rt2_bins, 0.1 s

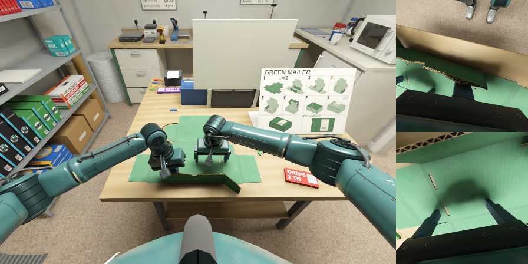R 534 -54 16, 17 0 -99, 1 100 0, 105. L 454 78 23, -1 -24 -97, 0 97 -24, 0. Base. Head 0 43. Camera 110 0 560, 73 0 -68, 0 -100 0

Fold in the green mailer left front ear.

0 128 128 128 128 128 128 11 134 132 139 128 128 128 255 128 128 128 128 128
